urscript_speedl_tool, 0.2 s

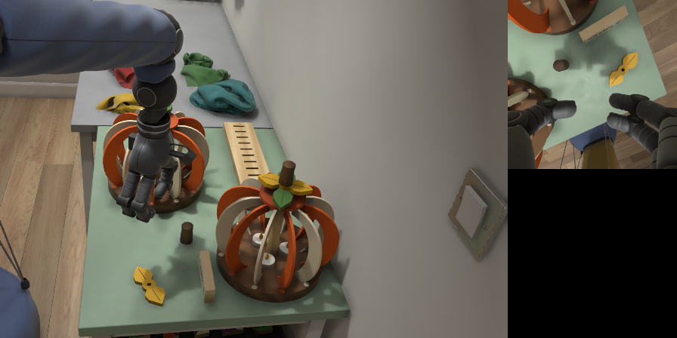R -119 686 824, 0 100 1, -36 0 -93, 42, tips 0 -33 159, 15 32 160, -15 32 160. Base. Camera 830, 8 57 82, 99 -13 0

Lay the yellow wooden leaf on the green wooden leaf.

speedl(in_tool([0.091, 0.166, 0.176, 0.04, 0.00, 1.22]), a=5)
rq_move(184)
set_thumb([0.000, 0.000, 0.000])
set_index([0.000, 0.000, 0.000])
set_middle([0.000, 0.000, 0.000])
set_base([0.000, 0.000, 0.00])
